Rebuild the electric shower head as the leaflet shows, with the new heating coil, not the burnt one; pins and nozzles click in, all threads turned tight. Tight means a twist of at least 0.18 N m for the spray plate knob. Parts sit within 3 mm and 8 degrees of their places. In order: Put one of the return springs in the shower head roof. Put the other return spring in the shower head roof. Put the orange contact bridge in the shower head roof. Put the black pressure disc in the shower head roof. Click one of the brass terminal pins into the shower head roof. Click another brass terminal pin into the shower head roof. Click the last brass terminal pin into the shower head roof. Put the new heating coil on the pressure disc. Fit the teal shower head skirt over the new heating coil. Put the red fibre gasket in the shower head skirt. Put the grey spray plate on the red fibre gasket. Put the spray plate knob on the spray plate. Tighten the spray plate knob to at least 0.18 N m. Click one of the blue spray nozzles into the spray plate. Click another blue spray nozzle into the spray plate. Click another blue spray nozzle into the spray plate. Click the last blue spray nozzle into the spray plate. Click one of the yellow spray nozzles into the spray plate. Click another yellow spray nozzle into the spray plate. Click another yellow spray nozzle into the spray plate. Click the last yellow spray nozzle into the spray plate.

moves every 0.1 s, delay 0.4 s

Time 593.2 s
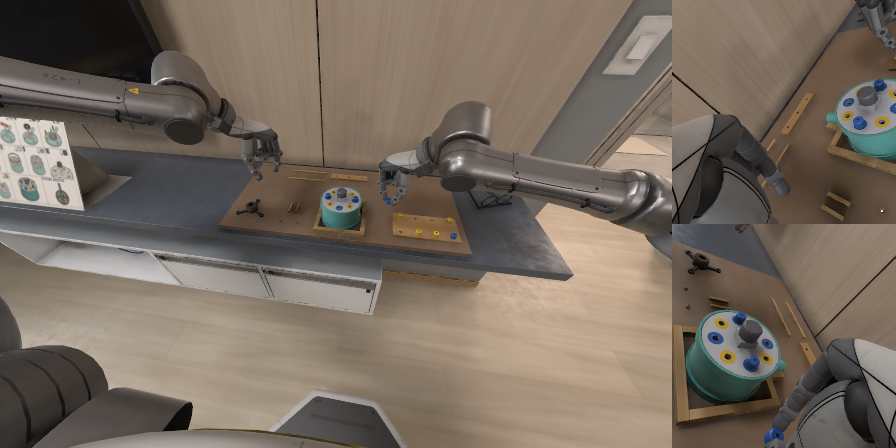C546 R532590363499600501436499576003t516536634i518562636m507549568r489547560e626551300 L457577372500600500436499423019t514474634i516425635m507453580r489457572e374507297 E509545

R469512497500491500500
R486520498500494500500e489510506
R498518498501497501500
R502509498
hold
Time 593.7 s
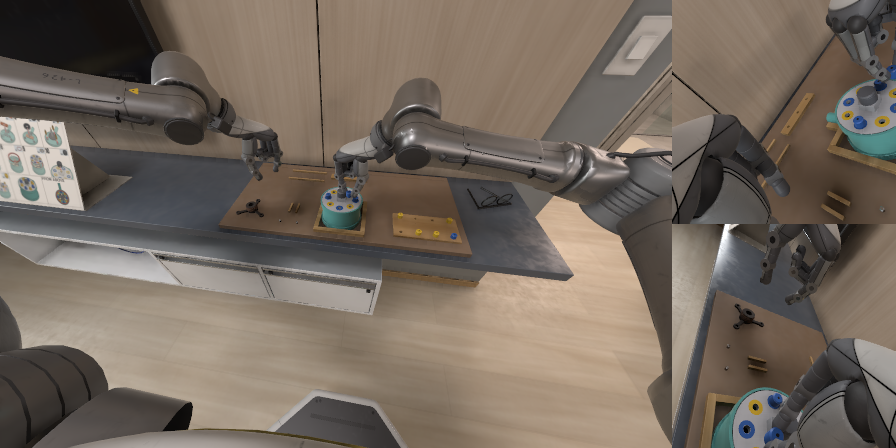C546 R506584361498600501419498558003t516536634i518562636m507549568r489547560e609549312 L457577372500600500436499423019t514474634i516425635m507453580r489457572e374507297 E509545

hold
hold
hold
R502499499
hold
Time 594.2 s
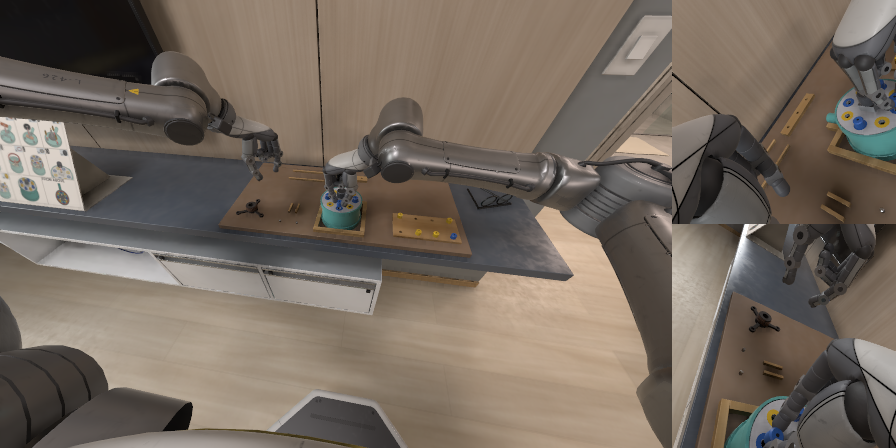C546 R502591361498600501415498553003t516536634i518562636m507549568r489547560e606552314 L457577372500600500436500423019t514474634i516425635m507453580r489457572e374507297 E509545

hold
hold
R501502499499500500500
R501505500499500501500
R500506500499500501500
R500505499
